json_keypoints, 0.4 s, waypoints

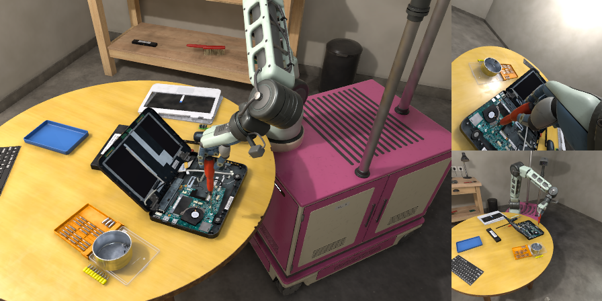R 682 291 945, 5 -11 -99, 81 -58 10, 3, tips 14 33 104, 16 62 108, 5 34 54, -8 32 49, -18 32 45. Camera 917 862 1523, -32 -68 -66, -91 42 0
{"arm": {"points": [676.4, 304.0, 1064.1, 672.8, 297.9, 943.7, 691.2, 284.7, 946.0], "thumb": [13.6, 32.7, 104.0], "index": [16.0, 61.9, 107.9], "middle": [4.9, 34.3, 53.9], "ring": [-8.1, 31.8, 49.4], "little": [-17.6, 32.0, 45.4]}}

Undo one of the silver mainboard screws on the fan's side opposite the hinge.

{"arm": {"points": [675.8, 303.9, 1061.3, 673.5, 297.0, 941.1, 690.1, 286.0, 943.1], "thumb": [14.8, 44.8, 99.5], "index": [16.2, 47.7, 105.5], "ring": [-8.3, 31.7, 49.7], "little": [-17.1, 32.0, 45.4]}}
